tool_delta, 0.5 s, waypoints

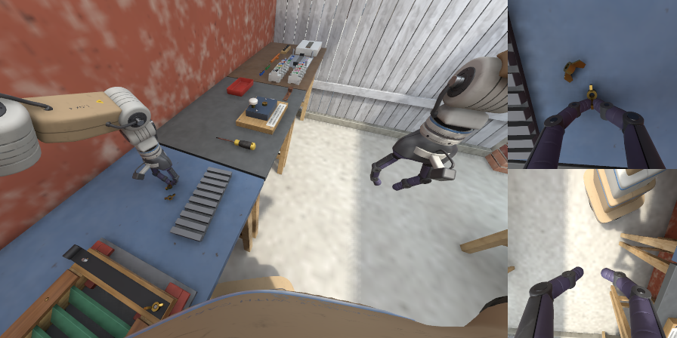R 332 342 244, 0 100 0, -94 0 33, 26, tips 0 -22 146, 0 21 147. L -310 509 370, 0 100 0, -97 0 26, 0, tips 0 7 145, 0 -7 146. Base. Camera 529, 0 76 65, 100 0 0

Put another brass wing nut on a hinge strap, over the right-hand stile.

R501500500500500500499t500501499i500500499 L500500440t500478487i500533479 B500500499
